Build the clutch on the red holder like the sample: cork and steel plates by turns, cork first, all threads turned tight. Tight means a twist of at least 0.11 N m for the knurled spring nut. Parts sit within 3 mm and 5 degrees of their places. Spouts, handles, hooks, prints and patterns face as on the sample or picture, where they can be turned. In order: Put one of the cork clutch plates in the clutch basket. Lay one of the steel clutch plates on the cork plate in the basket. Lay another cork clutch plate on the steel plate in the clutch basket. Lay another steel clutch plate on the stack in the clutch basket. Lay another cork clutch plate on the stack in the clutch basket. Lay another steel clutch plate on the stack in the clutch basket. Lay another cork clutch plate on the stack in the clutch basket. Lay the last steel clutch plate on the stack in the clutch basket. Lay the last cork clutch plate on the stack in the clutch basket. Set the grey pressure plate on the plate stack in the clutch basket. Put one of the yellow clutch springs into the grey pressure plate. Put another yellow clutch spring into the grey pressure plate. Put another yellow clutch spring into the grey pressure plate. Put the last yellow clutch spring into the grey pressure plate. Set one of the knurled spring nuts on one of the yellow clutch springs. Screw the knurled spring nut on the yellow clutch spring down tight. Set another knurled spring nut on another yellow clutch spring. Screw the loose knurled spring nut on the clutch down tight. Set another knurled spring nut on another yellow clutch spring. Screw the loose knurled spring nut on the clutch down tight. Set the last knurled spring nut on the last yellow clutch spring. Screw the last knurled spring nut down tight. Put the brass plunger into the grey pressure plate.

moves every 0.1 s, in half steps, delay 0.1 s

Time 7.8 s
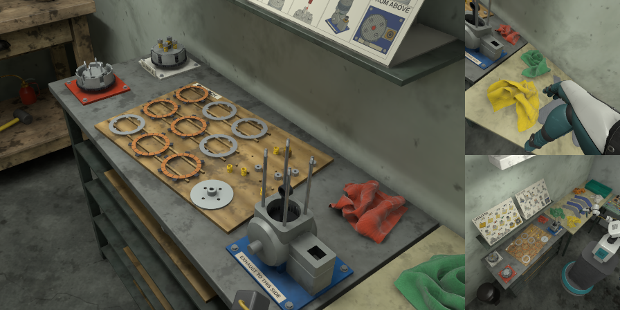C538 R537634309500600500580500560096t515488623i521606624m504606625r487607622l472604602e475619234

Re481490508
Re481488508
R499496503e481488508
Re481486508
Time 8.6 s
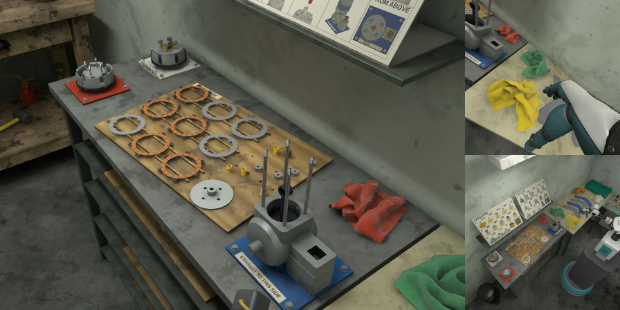C538 R537634309500600500580500560096t515488623i521606624m504606625r487607622l472604602e469616238

Re495490498
hold
R499492503
hold
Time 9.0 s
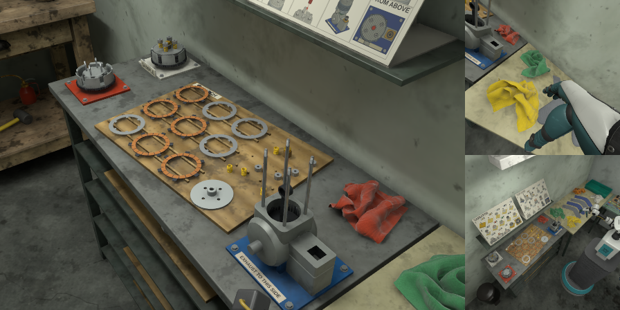C538 R537634309500600500580500560096t515488623i521606624m504606625r487607622l472604602e468615239

hold
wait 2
E497501
E480504
E451509
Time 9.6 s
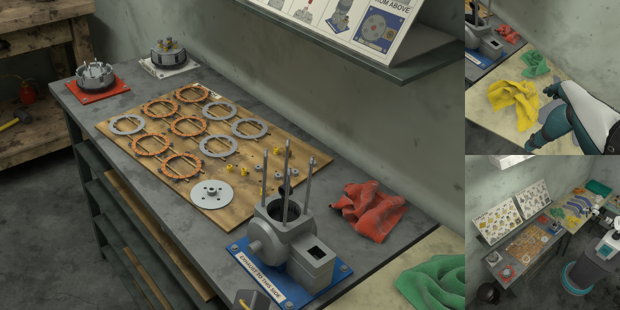C538 R537634309500600500580500560096t515488623i521606624m504606625r487607622l472604602e468615239

E416515
E385520
E366524
E362525
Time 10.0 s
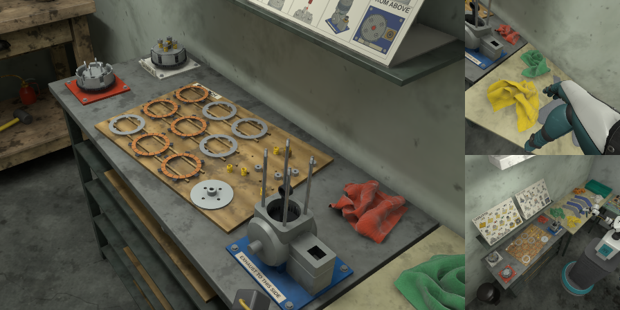C538 R537634309500600500580500560096t515488623i521606624m504606625r487607622l472604602e468615239

E375523
E402518
E440511
hold
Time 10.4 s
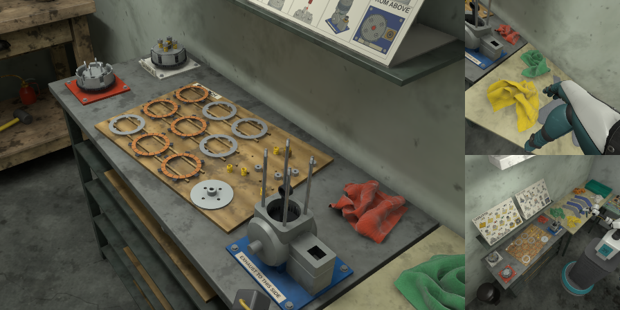C538 R537634309500600500580500560096t515488623i521606624m504606625r487607622l472604602e468615239

hold
hold
hold
hold
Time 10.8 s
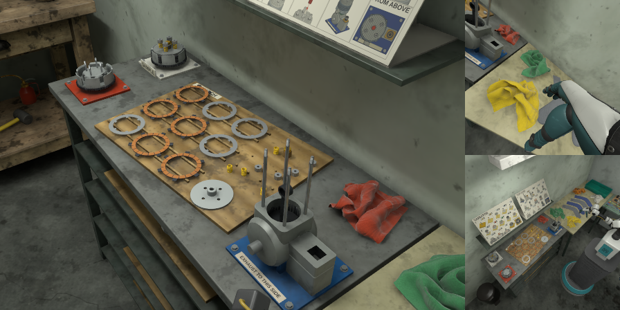C538 R537634309500600500580500560096t515488623i521606624m504606625r487607622l472604602e468615239

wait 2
Rt500497499i500504498m500502499
Rt499489495i500513494m500508496r500505498l500502499
Rt499482489i500519488m500515490r500509495l499507495
Rt503480485i500520486m500516488r500518488l498515488
Rt502485488i500514488m500516488r500519486l498517485
Rt500492492i500508492m500511491r500514489
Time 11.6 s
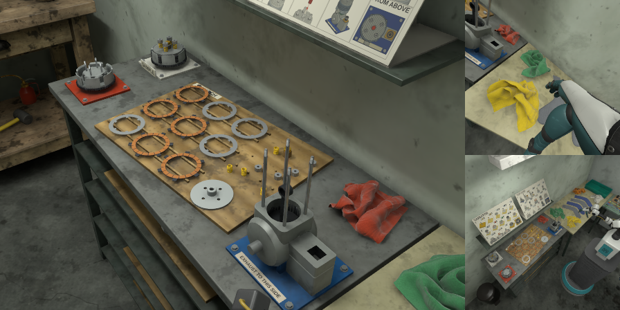C538 R537634309500600500580500560096t515471614i521622615m504619617r487616617l471610598e468615239

Rr500508493
Rl499504495
R495496505t500504504i500493506m500494506r500493506l502495505
R481496515500498500500t500512510i500488510m500488510r500488510l502495505
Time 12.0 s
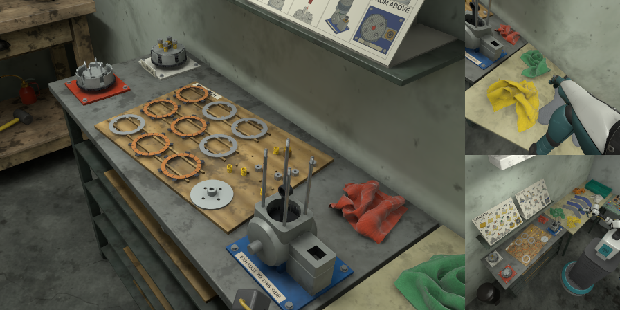C538 R537634309500600500580500560096t515464606i521630607m504630608r487631605l470623586e468615239

R468498525500494500500l502495505
R467498527500494500500t500509506m500494504l500497503
R474496522500496500500t500500501i500498501m500500499l500499501
R486496514t500500499i500496501m500499500
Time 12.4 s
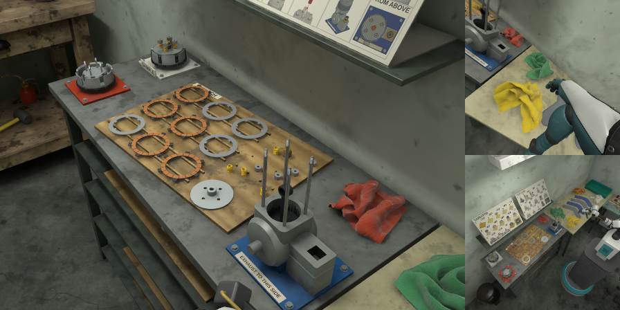C538 R532634313500600500578500563096t515475616i521618617m504619618r487619615l472615594e466620243

Rt500498499i500499500m500499501
Rt500502500
Rt500502501i500499501
Rt500509504i500496503m500498501
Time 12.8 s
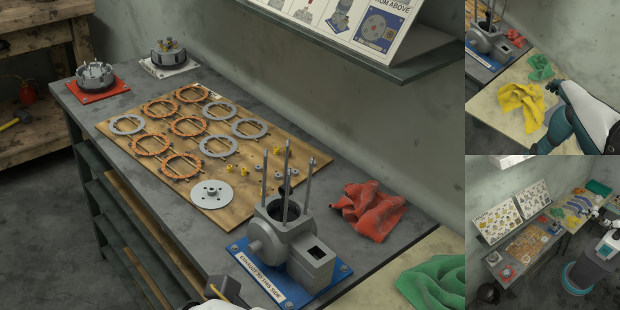C538 R531634314500600500578500563096t515475616i521617617m504618618r487619615l472615594e466621243

Rt500501501i500501500m500499501
R497496504t500499500m501500500
R497494506m500501499
hold
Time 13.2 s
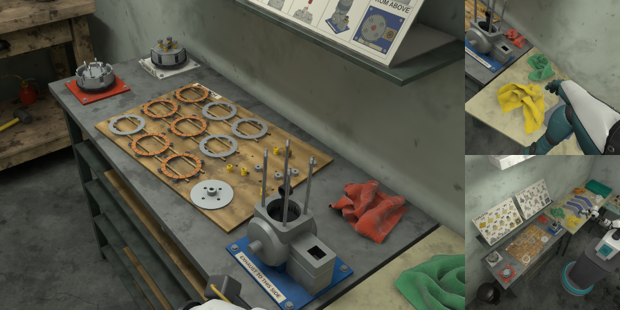C538 R531634314500600500578500563096t515478617i521616618m504617619r487619615l472615594e466621244

hold
hold
Rm500500501 B500502502
B500511508
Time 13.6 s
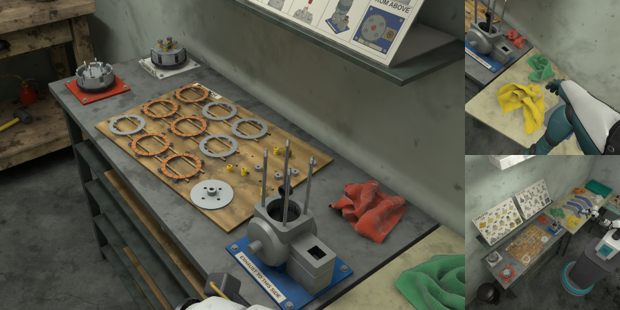C538 R531634314500600500578500563096t515477617i521617617m504618618r487619615l472615594e466622244

B500524517
B500538527
R491494517498498498500 B500548535
R493496513 B500557542
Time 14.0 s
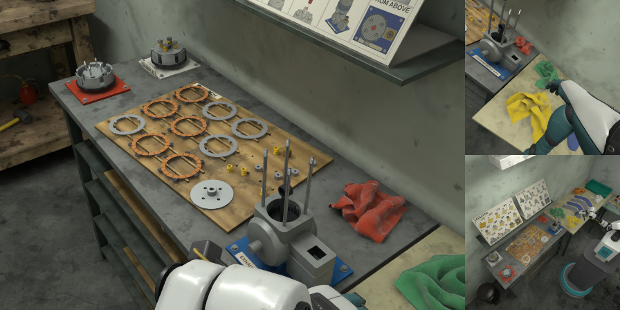C538 R522634335500600500573500569096t515476617i521617617m504618619r487619615l472615594e462623262

B499562546
B499564547
B499562545
B499558542
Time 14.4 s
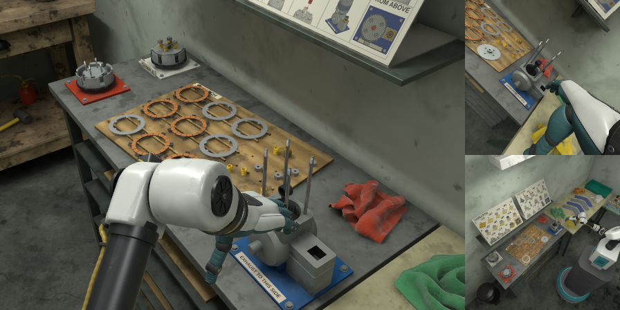C538 R504634369500600500564500577096t515476617i521617617m504618619r487619615l472615594e455622284

B499550537
B499540530
B500527520
B500514511
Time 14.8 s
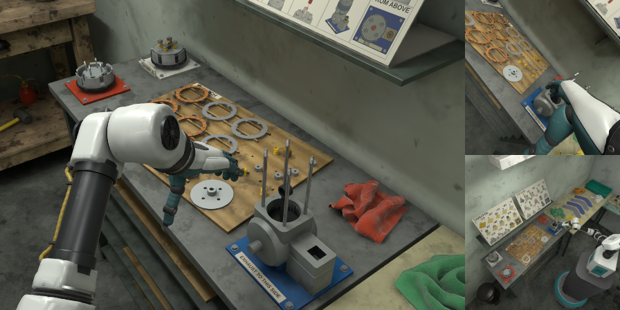C538 R486634396500600500556500583096t515476617i521617617m504618619r487619615l472615594e446621307

B503503509
B509497517
B518496533
B527496549
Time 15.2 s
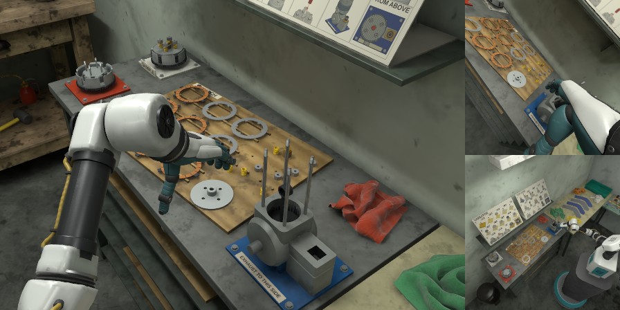C538 R486633405500600501551499586096t515476617i521617617m504618619r487619615l472615594e449621318

B534496562
B538495570
B540495574
B539495573
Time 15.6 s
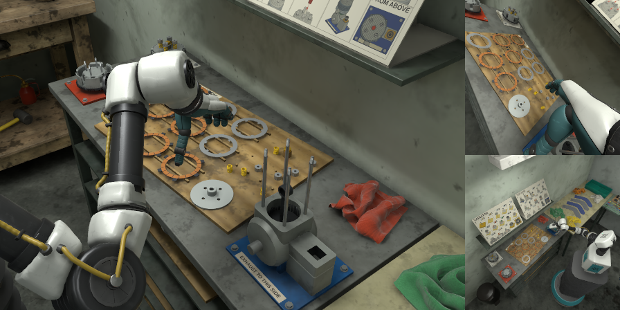C538 R484634444500600500534500594096t515476617i521617617m504618619r487619615l472615594e464622350

B537495569
B532496560
B525497547
B517498532
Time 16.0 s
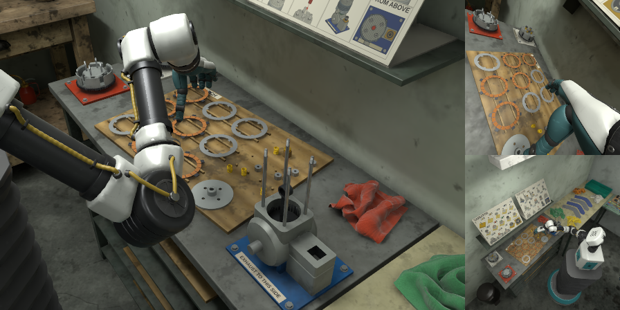C538 R478634474500600500518500598096t515476617i521617617m504618619r487619615l472615594e472622375

B508498516
hold
hold
hold
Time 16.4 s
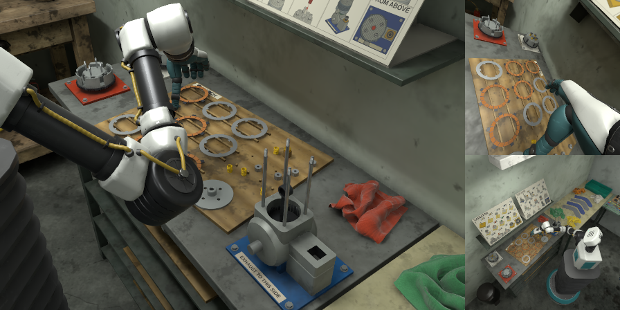C538 R474634481500600500514500599096t515476617i521617617m504618619r487619615l472615594e475621385

hold
hold
hold
hold
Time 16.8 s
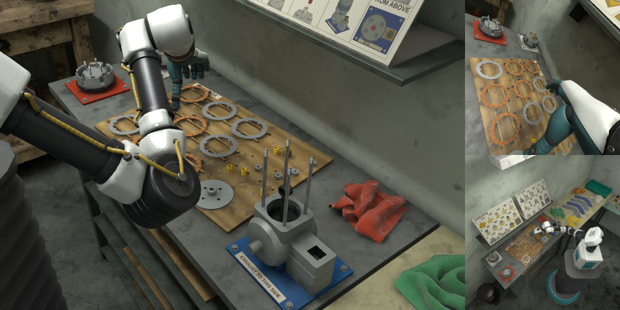C538 R475634481500600500514500599096t515476617i521617617m504618619r487619615l472615594e474621385

hold
hold
R482512499500498500500
R469532499500496500500
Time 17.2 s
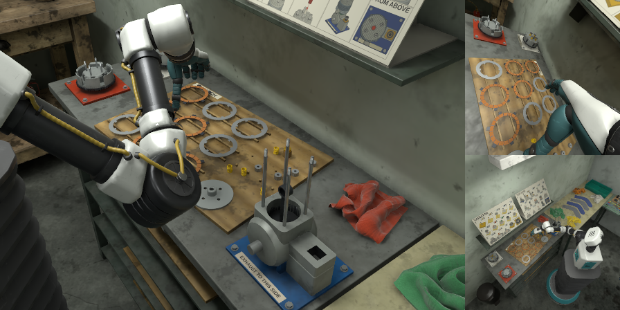C538 R475634481500600500514500599096t515476617i521617617m504618619r487619615l472615594e474621385

R470566498
R482594499
R487612500
R487612500500498500500
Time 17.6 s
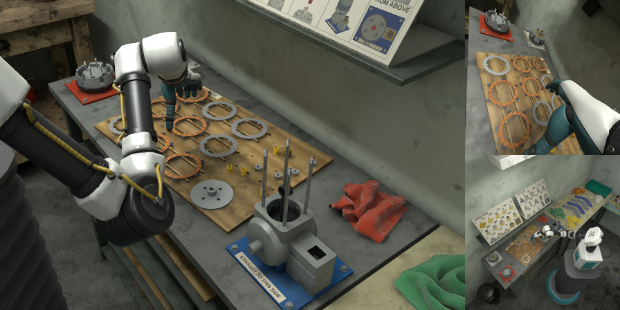C538 R470649480500600500512500599096t515476617i521617617m504618619r487619615l472615594e463631384

R489600499
R490584497
R493558501
R494538499
